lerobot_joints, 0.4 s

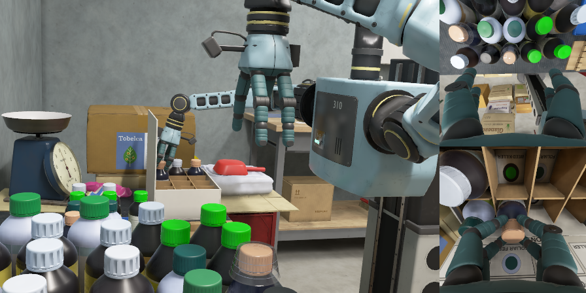R joints 93 92 -101 78 98 -66 -109, 435 -610 877, 29 3 -96, -4 100 2, 12, tips 19 -14 130, 19 14 131, -19 14 130, -19 -13 131. L joints 144 66 -111 111 -59 110 -44, 372 287 1137, 0 0 -100, 0 -100 0, 112, tips 19 66 131, 19 -66 131, -19 -66 131, -19 66 131. Torso joints 650. Base. Camera 570 913 1226, -21 -96 -18, -98 21 6
{"right_j1.pos": 92.8, "right_j2.pos": 92.4, "right_j3.pos": -101.3, "right_j4.pos": 77.6, "right_j5.pos": 98.4, "right_j6.pos": -66.0, "right_j7.pos": -109.0, "right_grip.pos": 11, "right_thumb_x.pos": 18.7, "right_thumb_y.pos": -14.5, "right_thumb_z.pos": 129.8, "right_index_x.pos": 18.6, "right_index_y.pos": 13.6, "right_index_z.pos": 130.7, "right_middle_x.pos": -18.6, "right_middle_y.pos": 14.2, "right_middle_z.pos": 130.3, "right_ring_x.pos": -18.6, "right_ring_y.pos": -13.5, "right_ring_z.pos": 130.5, "left_j1.pos": 144.2, "left_j2.pos": 66.0, "left_j3.pos": -110.8, "left_j4.pos": 111.0, "left_j5.pos": -59.3, "left_j6.pos": 109.6, "left_j7.pos": -43.6, "left_grip.pos": 100, "left_thumb_x.pos": 18.6, "left_thumb_y.pos": 66.1, "left_thumb_z.pos": 131.0, "left_index_x.pos": 18.6, "left_index_y.pos": -66.1, "left_index_z.pos": 131.0, "left_middle_x.pos": -18.6, "left_middle_y.pos": -66.1, "left_middle_z.pos": 131.0, "left_ring_x.pos": -18.6, "left_ring_y.pos": 66.1, "left_ring_z.pos": 131.0, "t1.pos": 650.0, "forward.pos": 0.0, "left.pos": 0.0, "turn_left.pos": 0.0}

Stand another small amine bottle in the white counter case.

{"right_j1.pos": 91.6, "right_j2.pos": 91.8, "right_j3.pos": -102.1, "right_j4.pos": 76.9, "right_j5.pos": 99.2, "right_j6.pos": -64.4, "right_j7.pos": -109.5, "right_grip.pos": 13, "right_thumb_x.pos": 18.9, "right_thumb_y.pos": -16.6, "right_thumb_z.pos": 130.0, "right_index_x.pos": 18.6, "right_index_y.pos": 15.7, "right_index_z.pos": 130.8, "right_middle_x.pos": -18.6, "right_middle_y.pos": 16.4, "right_middle_z.pos": 130.5, "right_ring_x.pos": -18.6, "right_ring_y.pos": -15.8, "right_ring_z.pos": 130.7, "left_j1.pos": 144.2, "left_j2.pos": 66.0, "left_j3.pos": -110.8, "left_j4.pos": 111.0, "left_j5.pos": -59.3, "left_j6.pos": 109.6, "left_j7.pos": -43.6, "left_grip.pos": 100, "left_thumb_x.pos": 18.6, "left_thumb_y.pos": 66.1, "left_thumb_z.pos": 131.0, "left_index_x.pos": 18.6, "left_index_y.pos": -66.1, "left_index_z.pos": 131.1, "left_middle_x.pos": -18.6, "left_middle_y.pos": -66.1, "left_middle_z.pos": 131.0, "left_ring_x.pos": -18.6, "left_ring_y.pos": 66.1, "left_ring_z.pos": 131.0, "t1.pos": 650.0, "forward.pos": 0.0, "left.pos": 0.0, "turn_left.pos": 0.0}
